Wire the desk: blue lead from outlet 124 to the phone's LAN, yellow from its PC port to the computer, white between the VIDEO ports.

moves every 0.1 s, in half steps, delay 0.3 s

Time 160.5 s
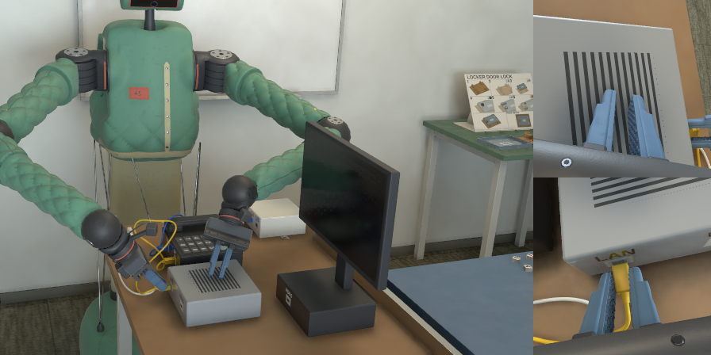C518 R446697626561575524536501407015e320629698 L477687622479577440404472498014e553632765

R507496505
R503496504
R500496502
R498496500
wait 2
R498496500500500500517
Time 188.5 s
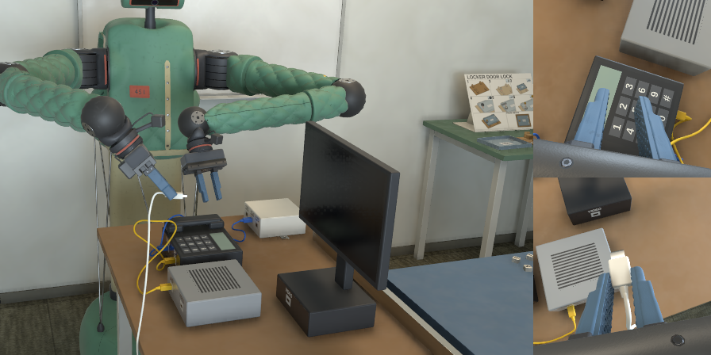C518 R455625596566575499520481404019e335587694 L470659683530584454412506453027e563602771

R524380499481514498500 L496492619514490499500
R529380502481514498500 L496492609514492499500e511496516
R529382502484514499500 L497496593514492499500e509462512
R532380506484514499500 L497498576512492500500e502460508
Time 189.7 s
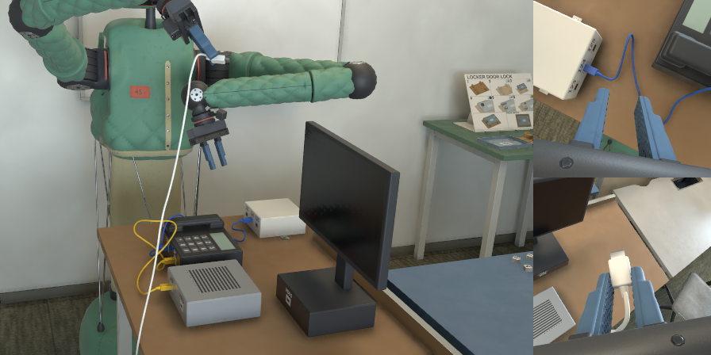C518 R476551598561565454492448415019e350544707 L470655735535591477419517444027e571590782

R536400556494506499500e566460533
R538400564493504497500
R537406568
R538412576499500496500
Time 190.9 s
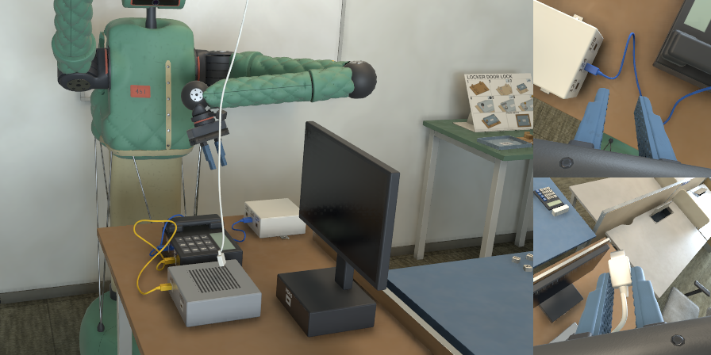C518 R505494641561556444482441421019e369513731 L470655736535591478419518444027e570590781

R536540607505496487500
R536550603505496487500
R534556597505496487500
R528548586506496489500
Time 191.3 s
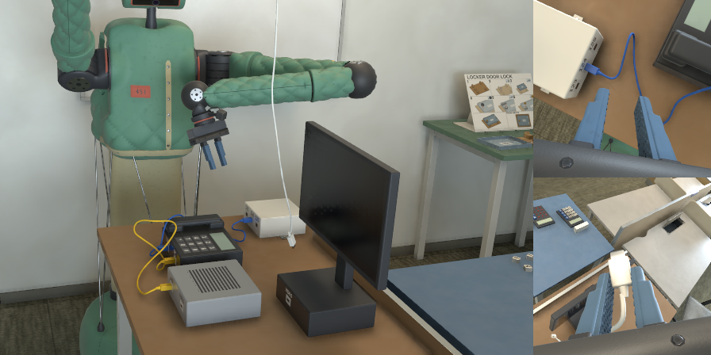C518 R515496666567552447478446419019e364506737 L470655736535591478419518444027e570590781

R522544575506496489500e506496507
R513532554
R507518535501498496500
R501508516
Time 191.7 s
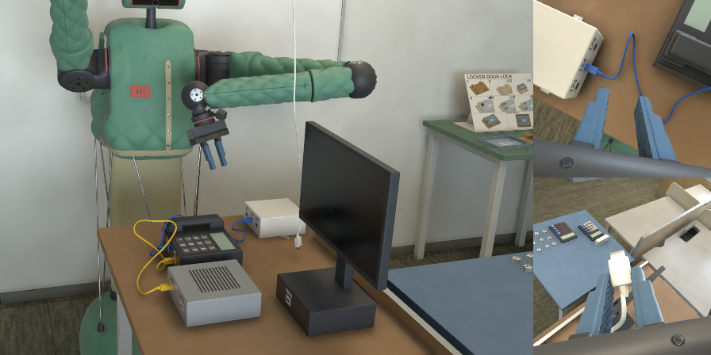C518 R524508686573547450475451417019e360502740 L470655736535591478419518444027e570590781

hold
hold
hold
hold
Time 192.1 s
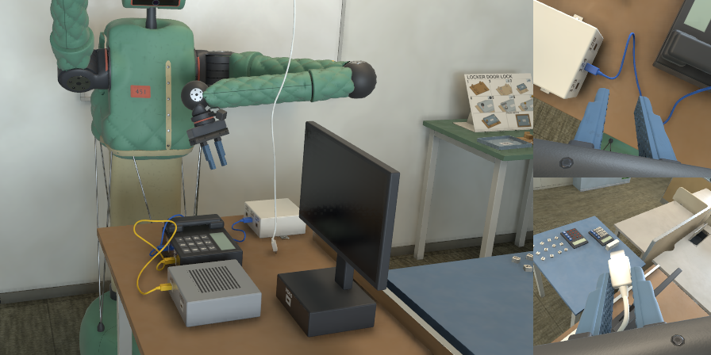C518 R527514694576545452474453416019e360499743 L470655736535591478419518444027e570590781

hold
R495496503
R491496504
hold
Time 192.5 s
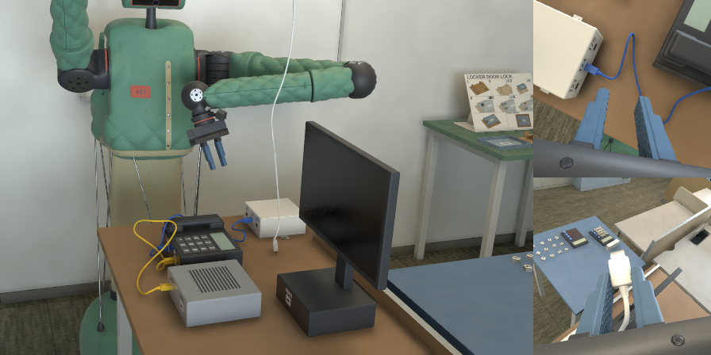C518 R526514694576545452474453415019e360499743 L470655735535591478419518444027e570590781

hold
hold
hold
hold
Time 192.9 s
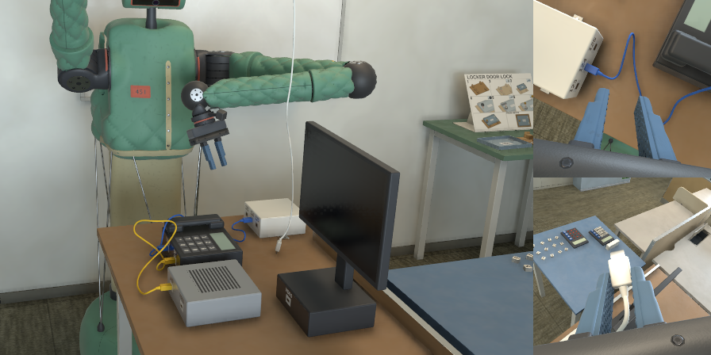C518 R526514694576545452474453415019e359499743 L470655736535591478419518444027e570590781

hold
hold
hold
hold
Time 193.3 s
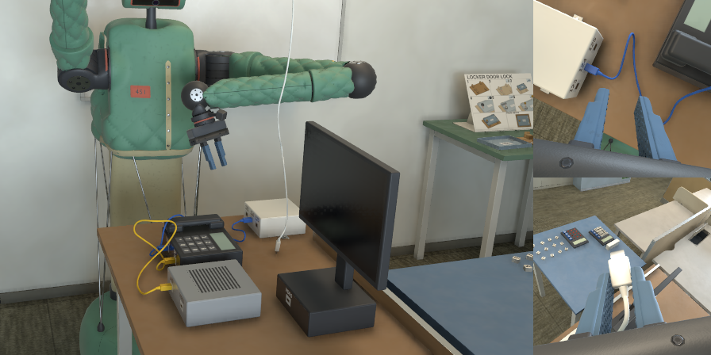C518 R526514694576545452474453415019e359499743 L470655736535591478419518444027e570590781

hold
hold
R492514500 L496496503500500500487
R487536495
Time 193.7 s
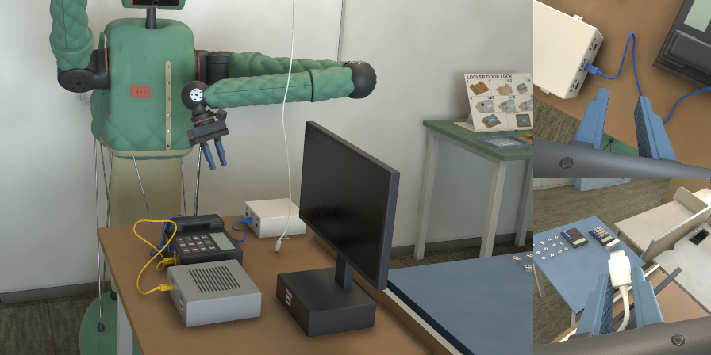C518 R526514694576545452474453415019e359499743 L470655736535591478419518444027e570590781

R479562488502498500500
R474584485e487524468
R470596482504498501500e487526466
R470598484504496501500e488534462 L498498500
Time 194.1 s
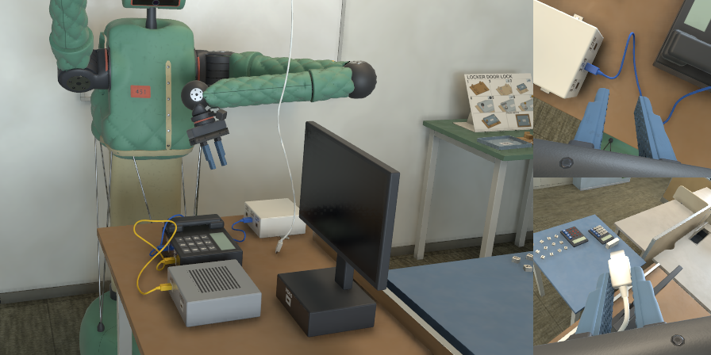C518 R525518694576545452474453415019e358500743 L470655736535591478419517444027e570590781

R472596481504494501500e489542455
R470594475505494503500e489548449
R470596472507494505500e488556443
R469594468509492504500e487564439
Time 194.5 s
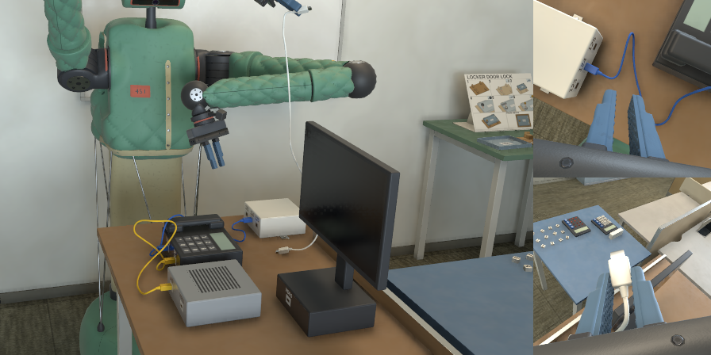C518 R519538690577546455476455414019e352503738 L470655735535591478419518444014e570590781

R468592464509492502500
R468590462509492502500
R467590460509490504500
R466588456509488504500
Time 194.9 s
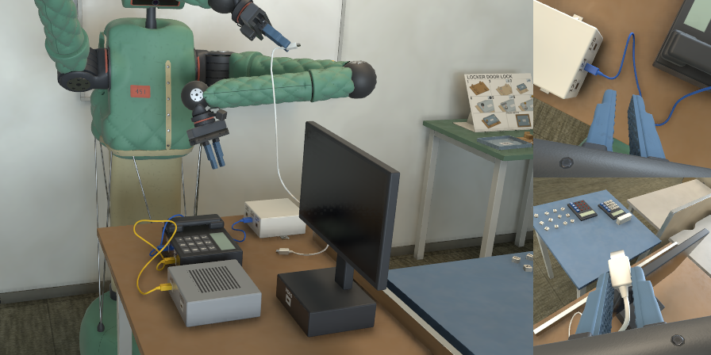C518 R513560683577550462482460410019e347512729 L470655735535591478419517444014e570590781

R466584452509490504500
R465584450509490504500e480614435
R465580450509488504500e481620439 L498498500
R462578447509488504500 L499498494
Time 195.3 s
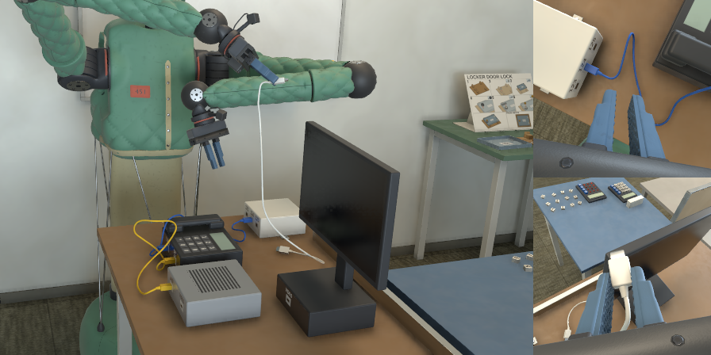C518 R507580673579555471490465407019e341528716 L470655735535591478419517444014e570590781

R460578445509488506500 L501498475498498500500
R460576443509488506500 L505500456498498498500
R460572443509488504500 L509502437497500496500
R457572441509488504500 L514504418495500497500
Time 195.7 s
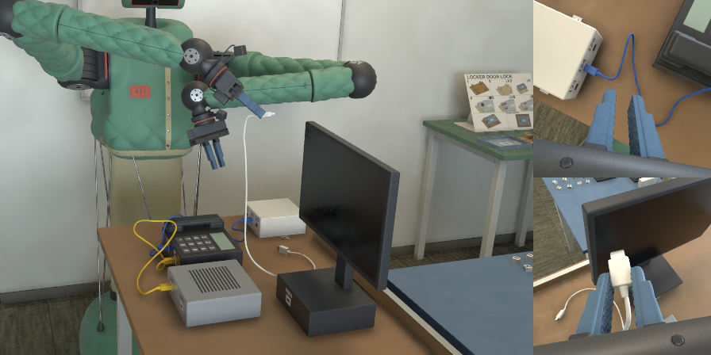C518 R499599662578559482499472404019e334550704 L471655735535591478419517444014e571590781

R456566444509490506500 L515506403495498497500e483506475
R458558447507490507500 L514506399493498495500e475502468
R459554451505490505500 L513506397493498495500e472504465
R460554453505490505500 L513508395493500495500
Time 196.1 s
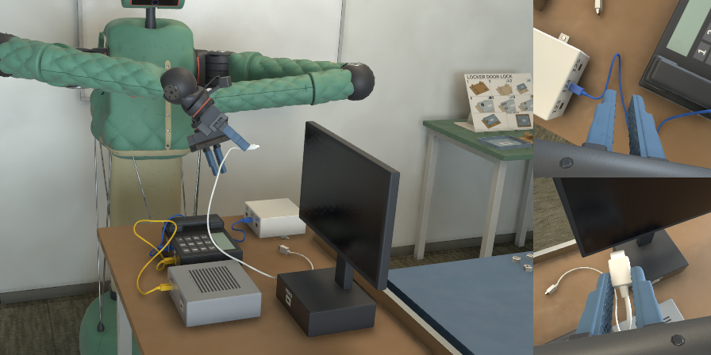C518 R491616648577564494509479403019e329574697 L473656721536590476420517443014e569592779

R462546457505492505500 L511508398493500495500
R463548459505492505500e521552494 L513510397493498495500
R463546459505494505500e527548492 L513510397493498495500
R463544461505494505500e529548494 L511512398493500497500
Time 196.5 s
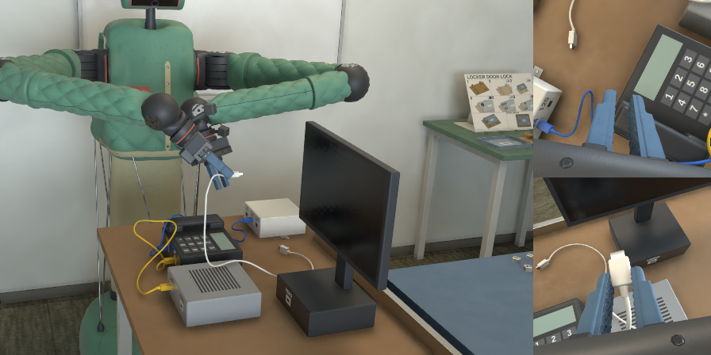C518 R482629637574567503518485403019e328588695 L476658698539588474421518441014e563591772

R461546461505492505500e534546495 L511518398493500497500
R461550459505492503500 L511520398493500495500
R459550458505494503500 L513518395493498495500e449522451
R459554459503494505500 L512520400491498496500e447520452
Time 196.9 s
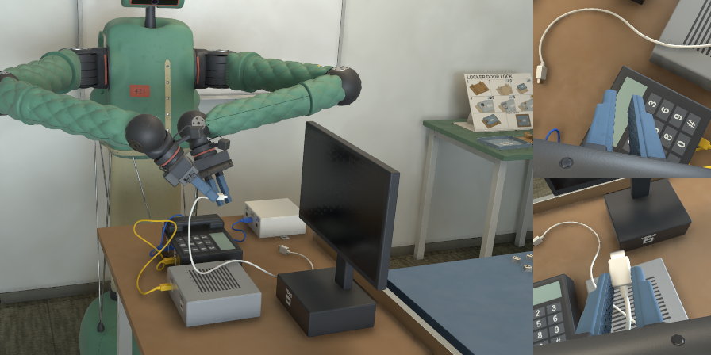C518 R474640627571569510524490403019e329596694 L479662674542586471422518440014e556593764

R457556460503494505500 L512524401491500496500e443526451
R455564458503494505500 L512530401493500495500e441534453
R452570457503494505500 L513532405493500495500e437538452
R453576459503494504500 L511530414493500495500e438534456
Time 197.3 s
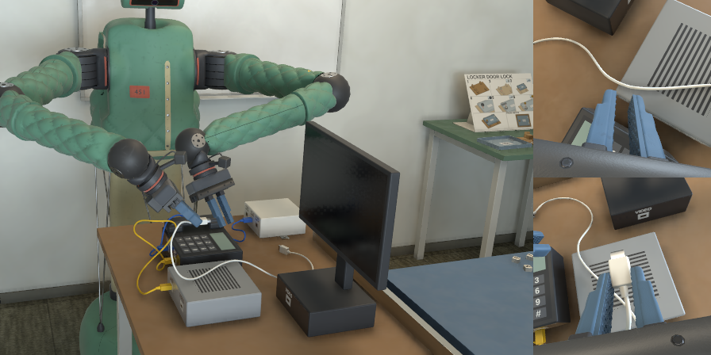C518 R465652618568571517529495405019e332603694 L482667651545583468424517438014e547596755

R451582459503496504500 L510528429493500497500
R453578461503496504500 L507520443493500497500
R461570471 L505514466
R467560478 L504506481496500499500
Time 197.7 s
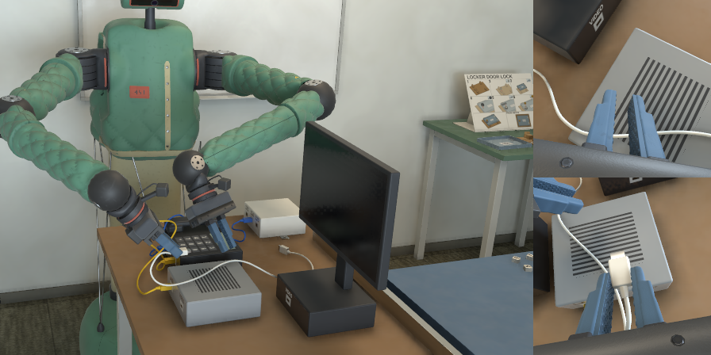C518 R455669608565573523534499406019e337613694 L484675630548580465425517437014e536601747

R477540486 L500500492
R484522493
R494510499 L500498502
R498502502
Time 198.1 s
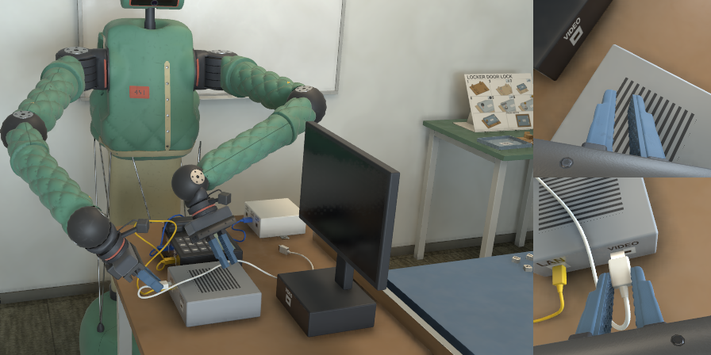C518 R446685600564573525536501407019e344622695 L486678621549579463425516436014e530604743

hold
hold
hold
hold
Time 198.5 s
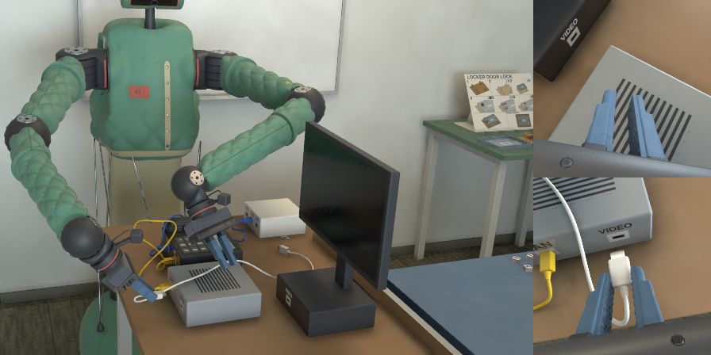C518 R444689599564573525536500407019e346624695 L486679620549578462425516436014e530604743

hold
L501496504
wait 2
L500496502
hold
R504502507 L500504502
R510516510 L500516502
R517528513 L501528504
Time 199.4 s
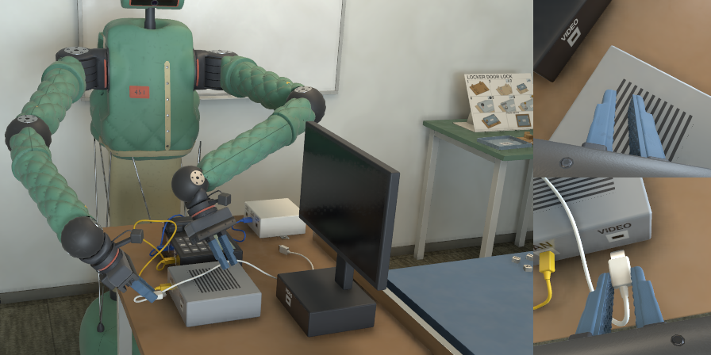C518 R444689599564573525536500407019e346624695 L486679621549578462425516436014e530604743

R523534514500498502500 L501536504
R521526512 L500534502
R515514513498500500500 L500524502
R502502510 L501510504
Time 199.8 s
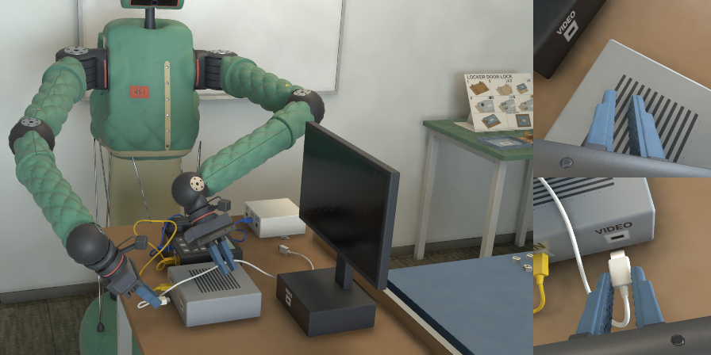C518 R446694600563573525536501407019e348626695 L486684621549578462425516436014e530607743

R499498506
L501508504
L501508504
hold
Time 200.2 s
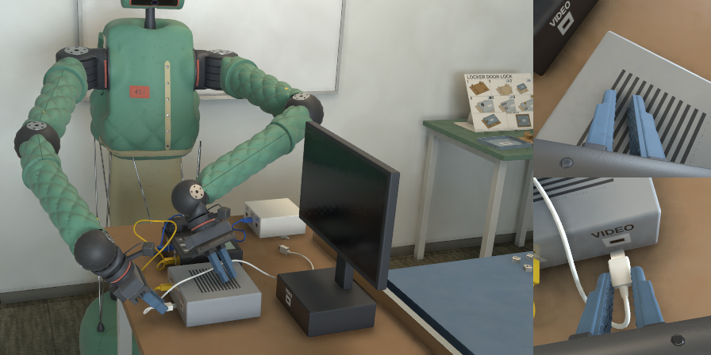C518 R449697601563573525536500407019e351629696 L486687620549578461425515436014e529609743

R506494507
R514494509
R516496509
R512496508
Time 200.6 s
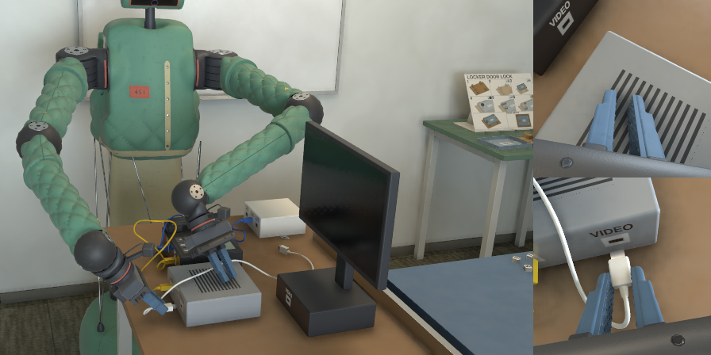C518 R449698601563573525536500407019e352629696 L486687620549578461425515436014e529610743

R508496509
R506494509
R506494509
R508494509
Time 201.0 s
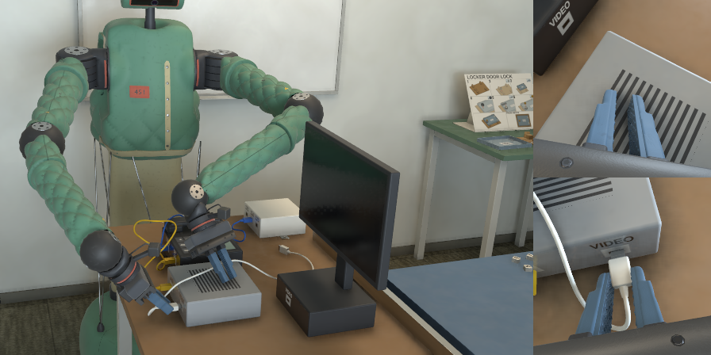C518 R452698602563574525536500407019e354629696 L486687620549578461425515436014e529610743

R508494509
hold
hold
R510494508
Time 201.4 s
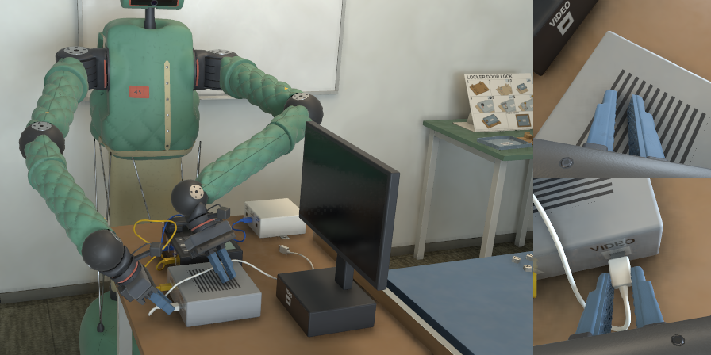C518 R453698602563574525536500407019e354629696 L486687620549578461425515436013e529610743

R514494509
R517494511
R517494511
R517494511
R517494513
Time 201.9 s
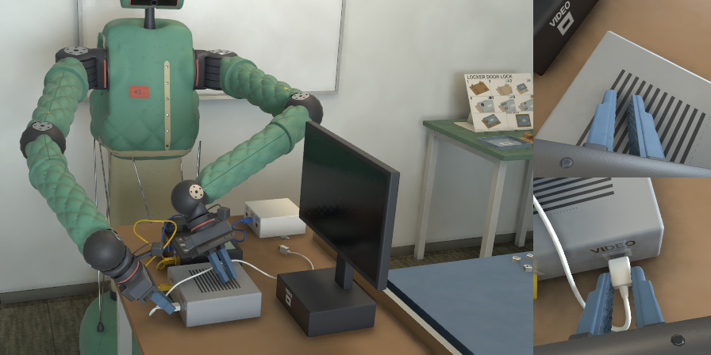C518 R453698602562574525537501407019e355629696 L486687620549578461425515436013e529610743

hold
R510494510
hold
hold
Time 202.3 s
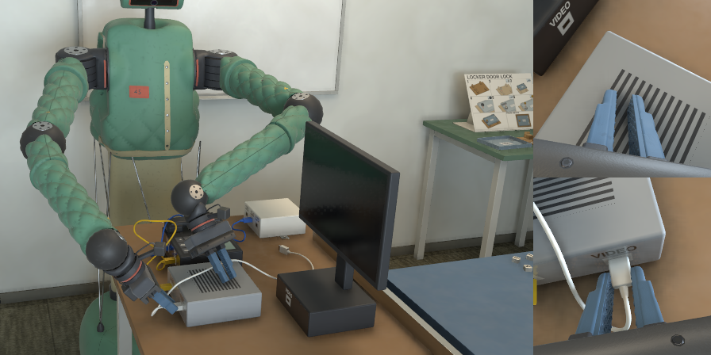C518 R454698603562574525536500407019e355629696 L486687620549578461425515436014e529610743

R508494509
R503494505
R499494506
R499494504
R499494504
R499494504
hold
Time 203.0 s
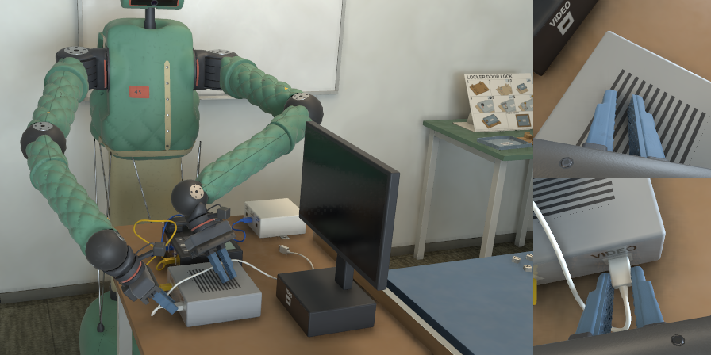C518 R454698603563574525536500407019e355629696 L486687620549578461425515436014e529610743

hold
R499494504500500500517
hold
hold
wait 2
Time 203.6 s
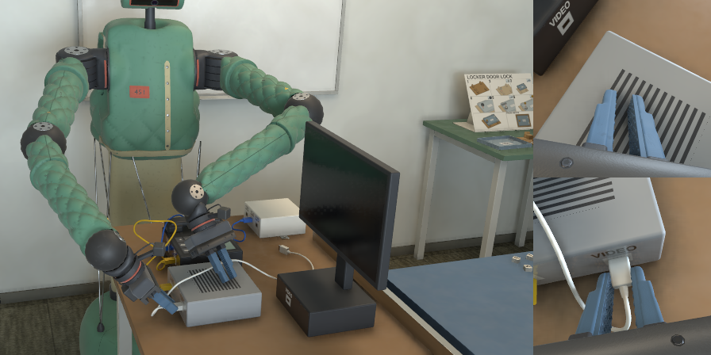C518 R455698603563574525537501407019e355629696 L486687620549578461425515436014e529610743

hold
R495492503 L501502504
R488484500 L501492504
R477470497 L501470504
R466454493 L501444504
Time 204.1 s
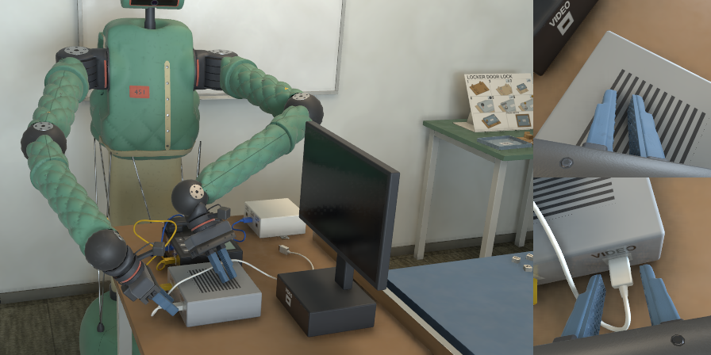C518 R454697603563574525536501407036e355629696 L486687620549578461425515436014e529610743

R462448492 L499434504
R462454492 L499438504
R473466495 L498452502e483486489
R483478495 L500472500
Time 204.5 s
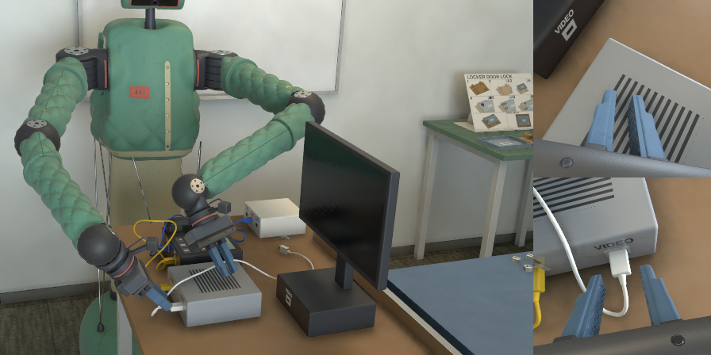C518 R450692601563574525536501407036e350626695 L486682620549578462425516436014e530607743

R492488500 L500484500
hold
R499494504 L500494502
R499494504
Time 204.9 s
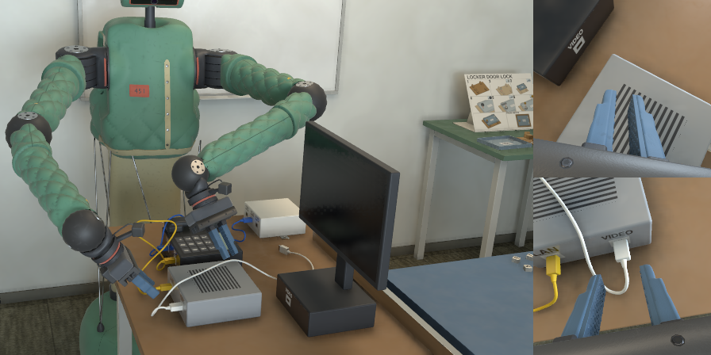C518 R444685598563574525536500407036e347622695 L486672621549578462425516436014e531601744

hold
R500492508498502502491 L504490507500496502515
R500484510498504502500 L509476514501492506500
R501474514501508504500 L515456525503486514500
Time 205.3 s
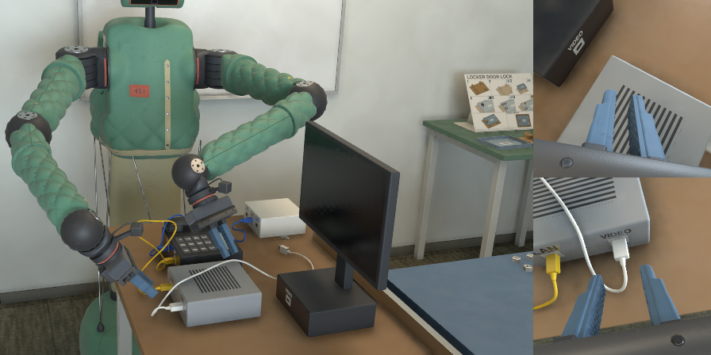C518 R443685598563574525536501407036e346622695 L486671620549578462425516436014e531600744

R503466526502512508500 L520438539504480520500
R509460535502516510500 L524422546507474523500
R515462542502516512500 L518418549507472525500
R522466547502516512500e496472499 L514418550509472525500
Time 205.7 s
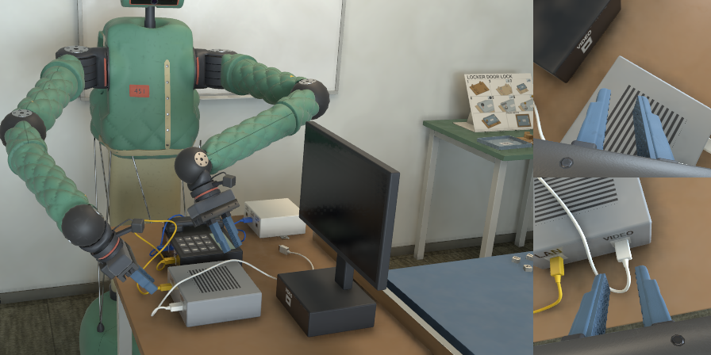C518 R443683599562575523533501406027e342620694 L487667623547581466428513432029e533599745

R527470550502518510500e500466498 L509422553509472525500e513486512
R530474555502518510500e502474500 L503426553511470522500e506484507
R533476561502518512500e510474498 L501422553511470522500e505484505
R538484566502516512500e518474496 L493428555511470522500
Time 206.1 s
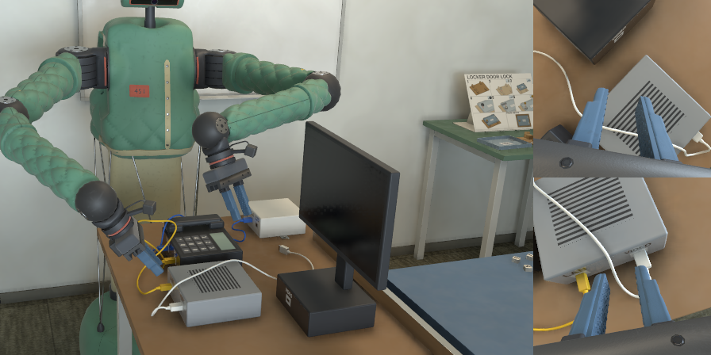C518 R447675608558579517521505402027e331611694 L492650633538590479442505419029e542594751

R545484570502518510500e526470497 L491428553512468520500
R548490574504518509500 L488432551514468520500e496482501
R551494577504518511500 L482434553514468520500e497460507
R553496579502520512500 L480440551514470518500e496444509
